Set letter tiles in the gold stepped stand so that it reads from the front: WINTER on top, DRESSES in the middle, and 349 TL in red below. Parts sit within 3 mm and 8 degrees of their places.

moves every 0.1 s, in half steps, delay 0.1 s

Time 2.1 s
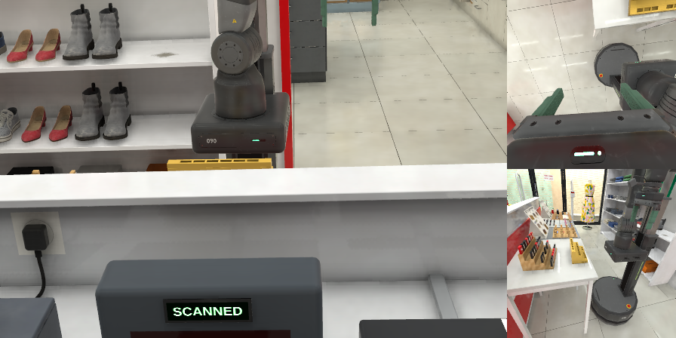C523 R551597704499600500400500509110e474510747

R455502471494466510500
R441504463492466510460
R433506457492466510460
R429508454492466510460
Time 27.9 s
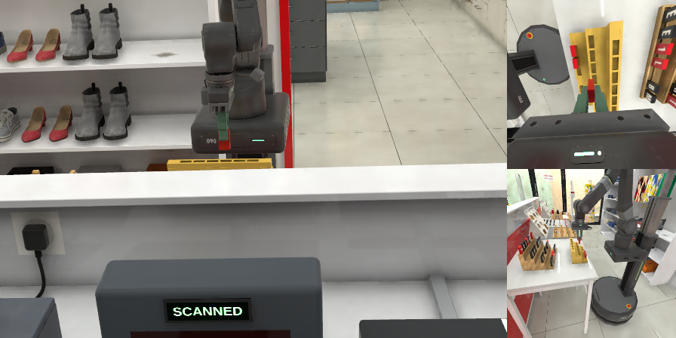C523 R472649655500600500491500400011e483516708

R511568540
R504562516
R500548504
R500532502
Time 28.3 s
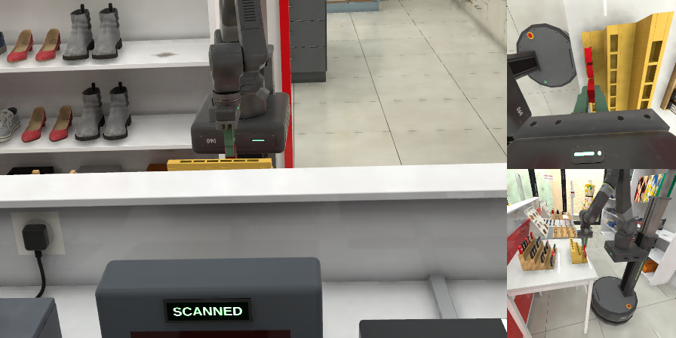C523 R474663662500600501491501400011e485520700

R500516502
hold
hold
hold
R500506502
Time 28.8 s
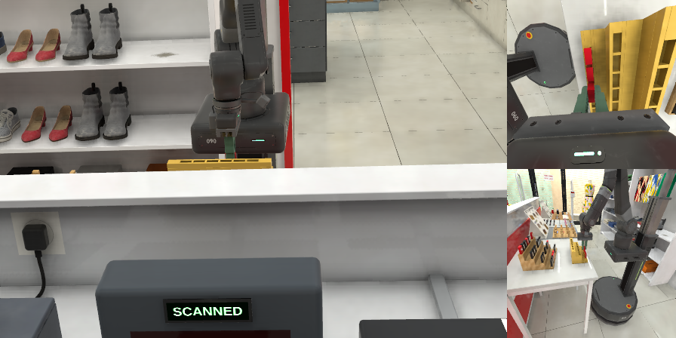C523 R474667662500600500491500400011e486522695

R500514502
R500516500
R500516500
R500516502498500500500
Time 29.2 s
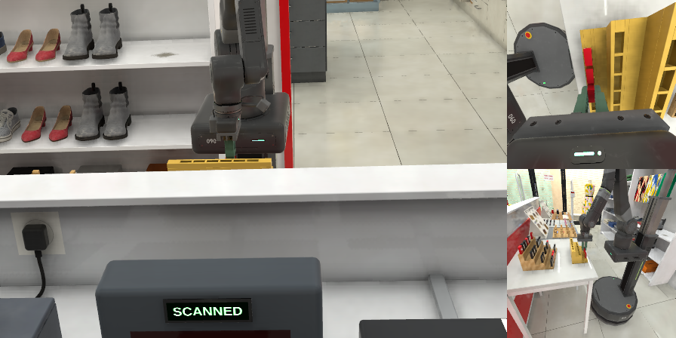C523 R474669662500600501491501400011e486524692

R500518502
hold
hold
hold
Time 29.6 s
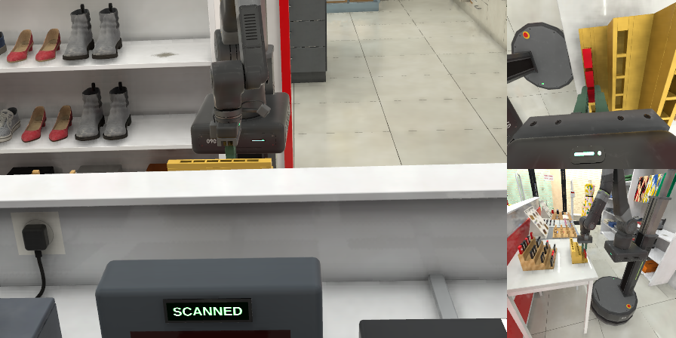C523 R474672662500600500491500400011e487526689

hold
R500500502500500498515
hold
R498500502500500500500
hold
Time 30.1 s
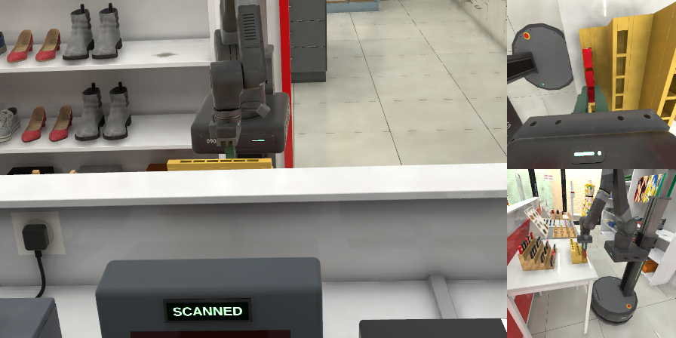C523 R474672662501600500491500400019e487526688

hold
hold
R500488500
R500468500
R500440500
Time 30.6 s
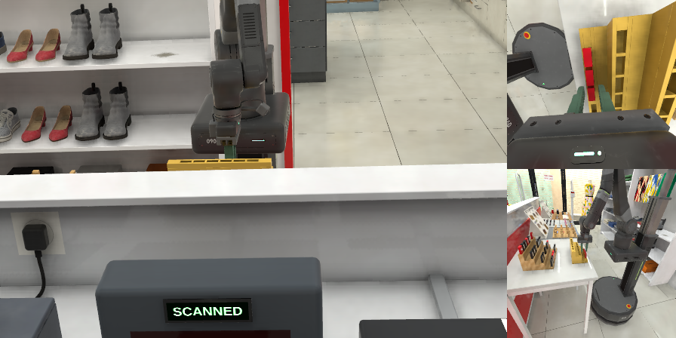C523 R474671662500600500491500400026e486525689

R498414498
R492400486
R483402470
R473420445500502500500
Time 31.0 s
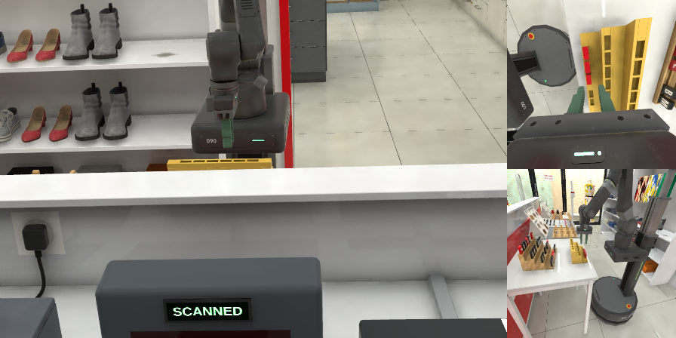C523 R472652660500600499491499400026e484517707

R464444423
R456470407
R452490399502502500500
R452502397
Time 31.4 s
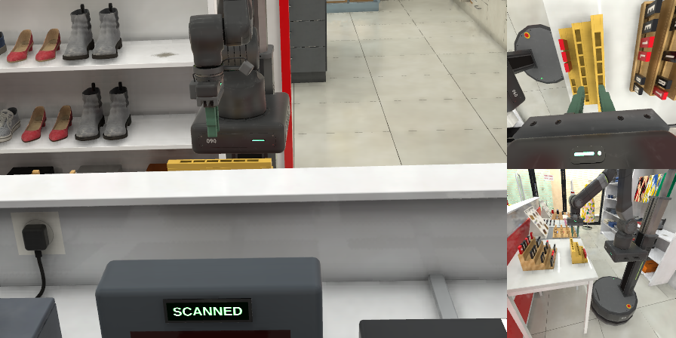C523 R464642643501600500490500401026e480516708

R452510399
R454514401
R454518401498502502500
R452520401
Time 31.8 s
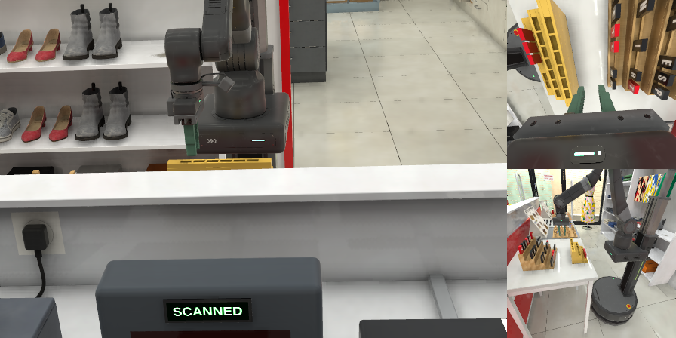C523 R454644620501600501489501401026e476525690

R454522401498502500500
R458526409
R464530423
R473534447
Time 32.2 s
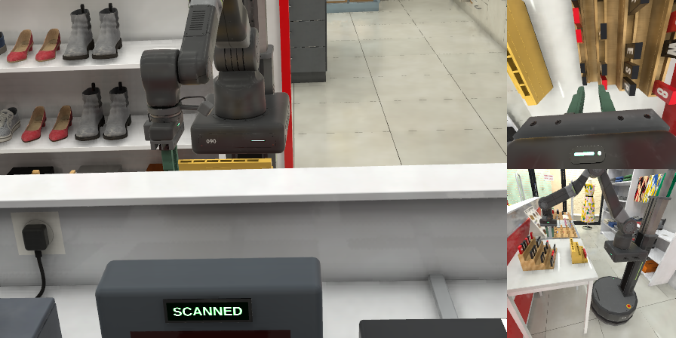C523 R444650600501600500488501401026e470537674

R489538476
R498530494
R502514502
hold
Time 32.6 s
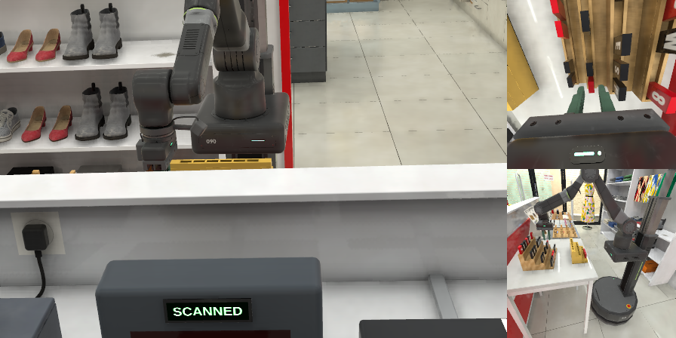C523 R441657594501600500488500401026e468545666

hold
hold
R500512502
R500526502
R502534502500502500500
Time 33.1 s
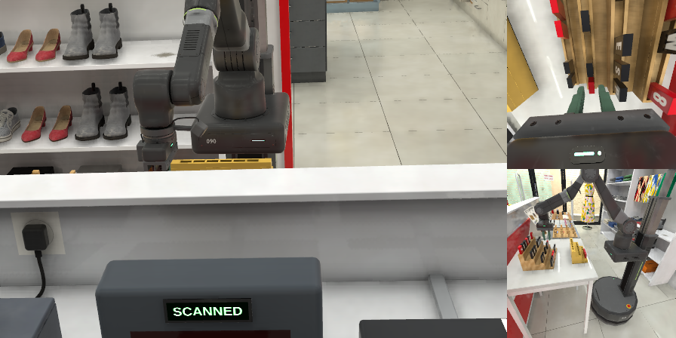C523 R441658595500600500488500401026e468545666

R502532502
R500518502
R500504502
hold
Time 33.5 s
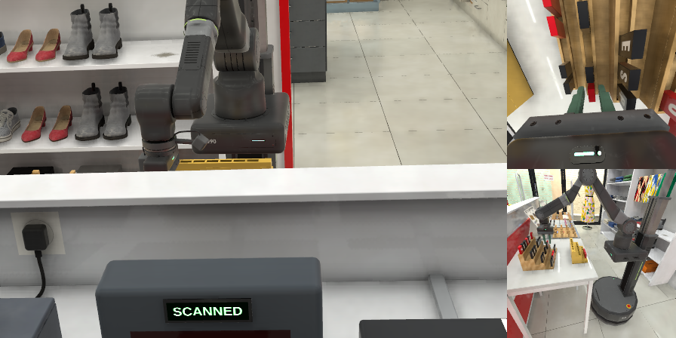C523 R441664595500600500487500401026e467548663

R502498500500500500481
hold
R500500502
hold
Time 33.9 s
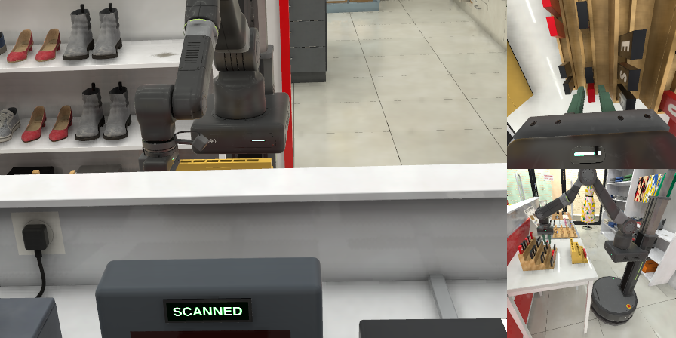C523 R441664594500600500487500401026e468548663

R500498502
hold
R500496502
R500480502500500500504
R502458506
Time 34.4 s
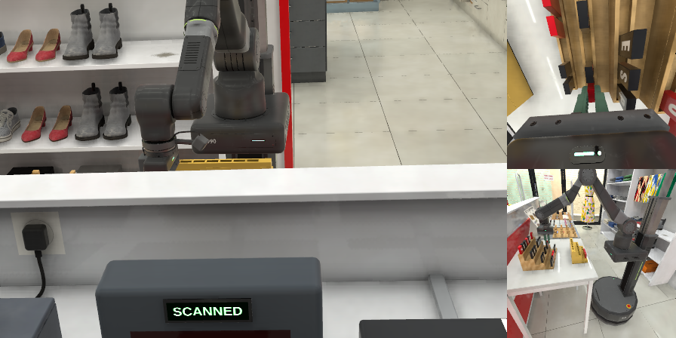C523 R441664595500600500487500401011e467548663

R507440526
R513432552
R518438576500498500500
R522450593
